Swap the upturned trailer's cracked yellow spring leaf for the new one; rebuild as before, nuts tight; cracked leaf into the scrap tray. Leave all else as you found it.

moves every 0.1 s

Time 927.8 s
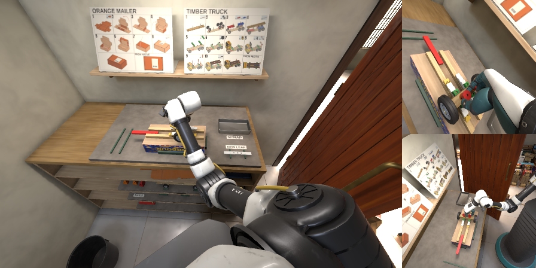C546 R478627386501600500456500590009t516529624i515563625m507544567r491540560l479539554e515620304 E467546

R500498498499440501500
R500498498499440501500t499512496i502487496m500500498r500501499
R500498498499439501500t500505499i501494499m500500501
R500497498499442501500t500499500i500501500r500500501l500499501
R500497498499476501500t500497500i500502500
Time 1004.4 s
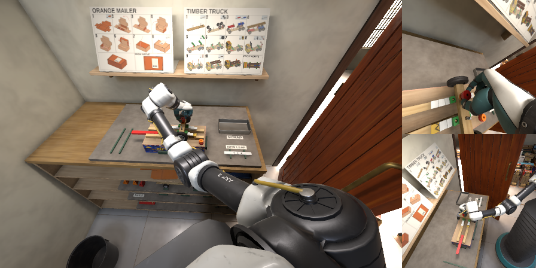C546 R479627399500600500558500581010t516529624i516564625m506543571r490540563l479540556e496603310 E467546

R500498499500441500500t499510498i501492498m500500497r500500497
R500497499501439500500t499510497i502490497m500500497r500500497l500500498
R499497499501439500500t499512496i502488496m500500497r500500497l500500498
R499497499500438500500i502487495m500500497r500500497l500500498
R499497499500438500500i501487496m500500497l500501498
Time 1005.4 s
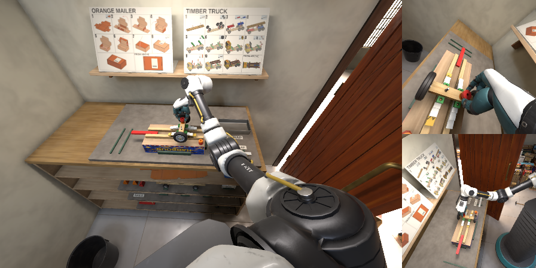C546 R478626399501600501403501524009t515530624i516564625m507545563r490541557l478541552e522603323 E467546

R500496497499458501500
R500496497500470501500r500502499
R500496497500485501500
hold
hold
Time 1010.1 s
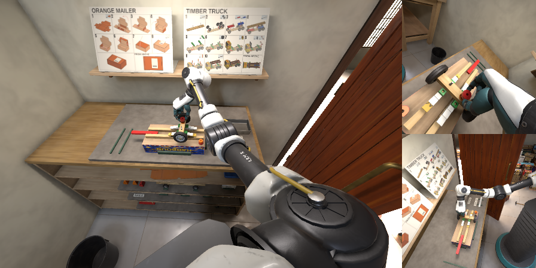C546 R478626398500600500402500482011t513528624i515564625m507545563r490543556l478542551e519590330 E467546

R500497498
R500495498
R500494498
hold
hold
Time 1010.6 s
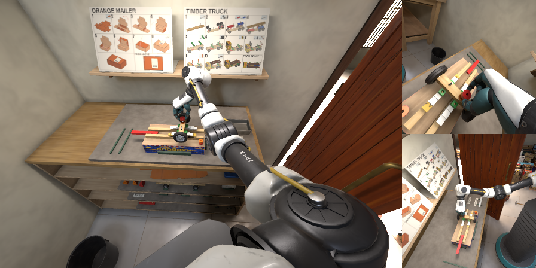C546 R478625398500600500402500482011t514528624i515564625m507545563r490543557l478542552e519590330 E467546

hold
R500490498
R502483498500501500500
R509478500501505500500
R518479503500510500500
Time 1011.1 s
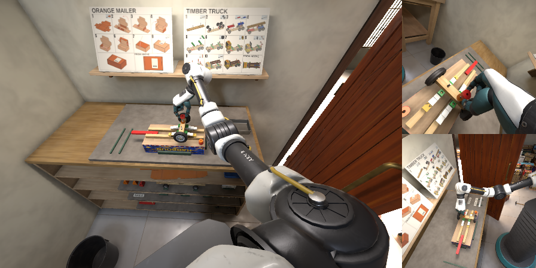C546 R479620398500600500401500484011t514528624i515564625m507545564r490543557l478542552e520590330 E467546

R530485506500516500500
R539494508500520500500
R545502509500523500500
R544508510500523500500
R535521508500519500500
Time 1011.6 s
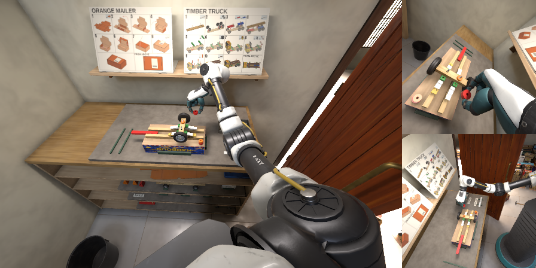C546 R497618403500600500402500517011t514528624i515564625m507545564r490543557l478542552e536597329 E467546

R523534505500513500500
R512545501500507500500
R504548499
R500544499
R499534499
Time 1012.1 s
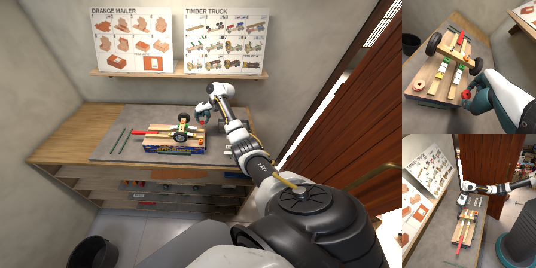C546 R504639405500600500404500529011t514528624i515564625m507545564r490543557l478542552e542604324 E467546

R499523498
R500514498
R500506498
hold
hold
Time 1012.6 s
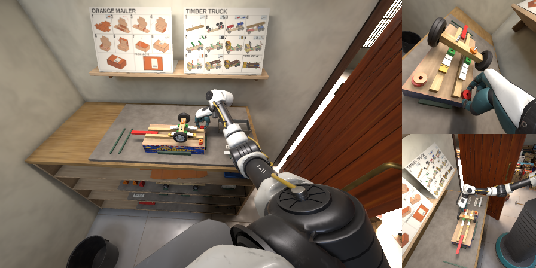C546 R504647405500600500404500529011t514528624i515564625m507545564r490543557l478542552e541606323 E467546

Rt500504499i500496499
Rt500501500i500499500
Rt500499500i500501500
Rt500497500i500503500
Rt500497500i500504500
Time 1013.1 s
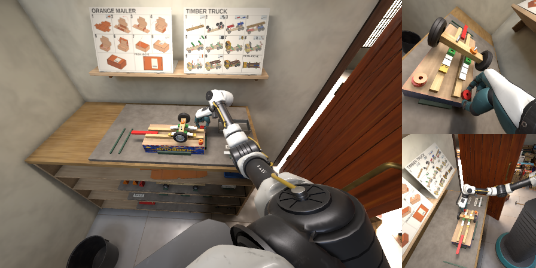C546 R504647405500600500404500529013t514527624i515565625m507545564r490543557l478542552e541606323 E467546

Ri500503500
Ri500502500m500499505r500499502l500499501
Rt501499500m499500506r500497504l501497503
Ri500501500m499500506r500499503l500499503
Rm500500505r500500502l500499502
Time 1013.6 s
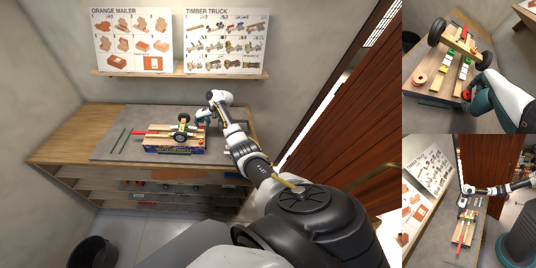C546 R504647405500600500404500529018t515524624i515570625m506544569r490541560l478539555e541606323 E467546

R500496498m500499504r500500502l500500502
R500491498m500500503
R500483499r500500502l501500502
R500472499m500500501r500500502
R500462498r500500502l500500502
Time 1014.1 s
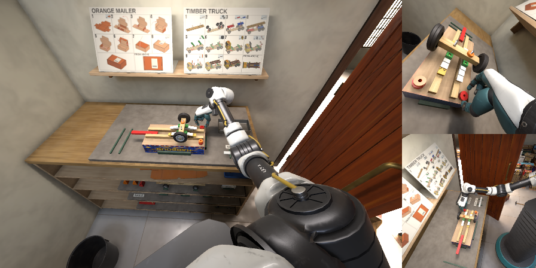C546 R504643405500600500404500529018t515524624i515570625m506544574r490541563l478539557e542605323 E467546

R498455498r500500502l500500502
R495452497500499500500t500501500i500499500r500499502
R487457495500496500500t500500501
R477465492500493500500t500500501
R465478490500491500500t500499500
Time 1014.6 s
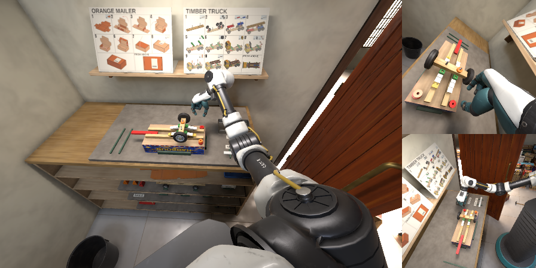C546 R499621404500600500403500525017t515524625i515570625m506543574r490540566l478539559e538600327 E467546

R459488488500489500500t500500499
R458495488500489500500
R462498489500490500500
R470503491500492500500
R478509493500494500500
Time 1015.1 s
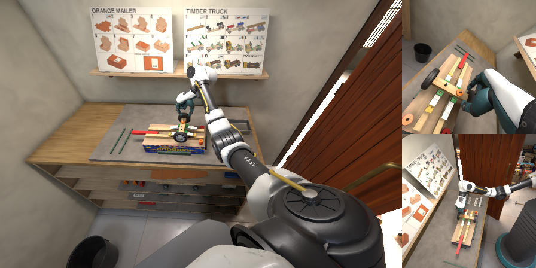C546 R481619399500600500400500508017t515524624i515570625m506543574r490540566l478539559e524597328 E467546

R488517495
R495521497
R500520498
R500515499t500505500i500495500
R500509498t500509500
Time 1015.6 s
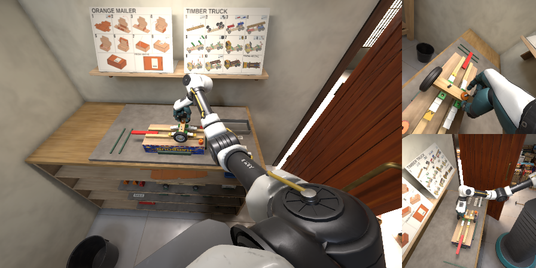C546 R478629398500600500400500505016t515525624i515568625m506543574r490540566l478539559e522599326 E467546

R499505498t500503500i500495500
Rt500503500i500495500
Rt501500500i500498499
Rt501506499i501495498m500500499r500500499l501500499
Rt501510497i501491497m500500497r500500497l501500497
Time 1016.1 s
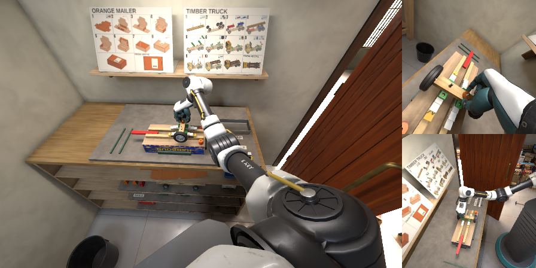C546 R478630398500600500400500505009t515529624i516563625m506543574r490540566l479539559e522599326 E467546

Rt500511497
Ri501490497m500500497r500500497l501500497
Rm500500497r500500497
Rt500508498i501492498m500500497r500500497l500500498
Rt501505499i501496499m500500497r500500497l500500498
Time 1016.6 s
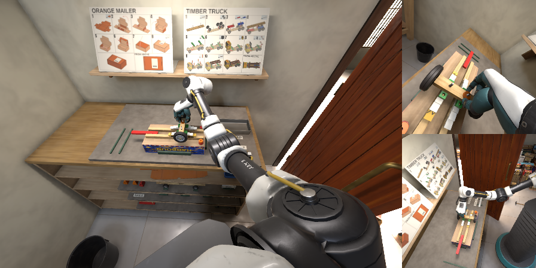C546 R478631398500600500400500505007t515531624i515563625m507544569r490540561l479539555e522600325 E467546

R500495498t500504499i500497499m500500497r500501498l500501498
R500488498m500501498l500501499
R500479499t500504499r499502500
R501471499
R507471500500501500500
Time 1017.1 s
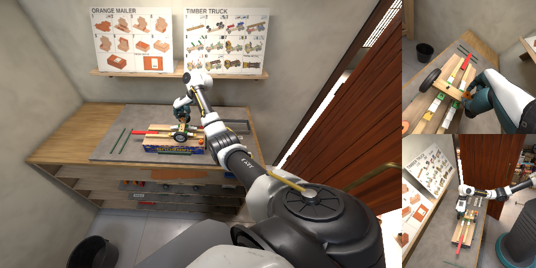C546 R478624398500600500400500505009t515530624i515564625m507545566r490542559l479540553e522598327 E467546

R516476502500504500500
R527485505500508500500
R536493507500510500500
R542499509500511500500
R541504508500511500500
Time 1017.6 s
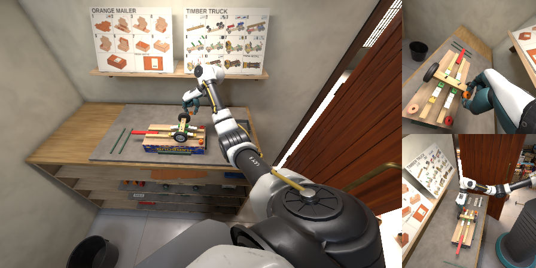C546 R492618402500600500402500518009t515530624i515564625m507545566r490542559l479540553e533598328 E467546

R535512507500510500500
R526524505500508500500
R515534502500505500500
R506541500
R501540499
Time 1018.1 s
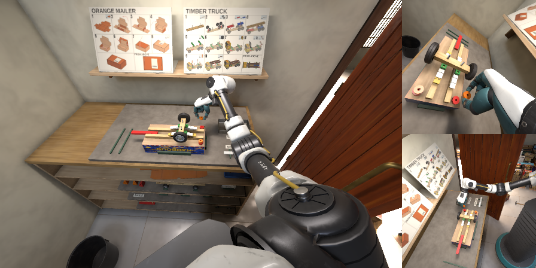C546 R503631405500600500404500529009t515530624i515564625m507545566r490542559l479540553e542603325 E467546

R500534498
R500524498
R500516498
R499508498
hold
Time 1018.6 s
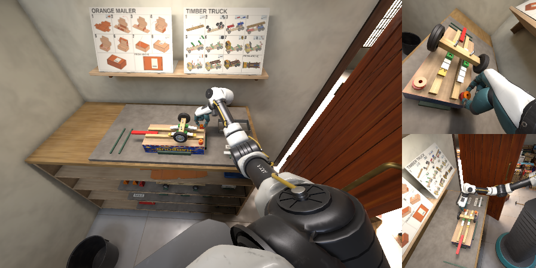C546 R503644405500600500404500529009t515530624i515564625m507545566r490542559l479540553e541606323 E467546

hold
R500498499
hold
hold
hold
Rt500502500i500498500
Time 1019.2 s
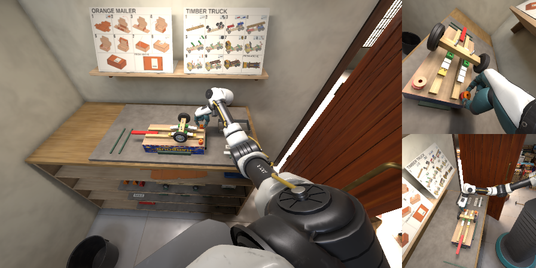C546 R503644405500600500404500529009t515530624i515564625m507545566r490542559l479540553e541606323 E467546

Rt501500500i500499500
Rt500498500i500502500
Rt500497500i500502500
Ri500502500
Rt500498500m500500502r500500501l500500501
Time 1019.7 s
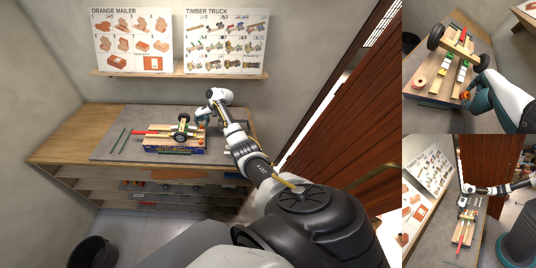C546 R503644405500600500404500529013t515527624i515566625m507545566r490542559l479540553e541606323 E467546

Rt500498500i500501500r500498503l500499504
Ri500501500m500500502r500499505
R500494498i500501500m500500502r500499505l501499504
R500488498r500500502
R499476498m500500502r500500502l500500502
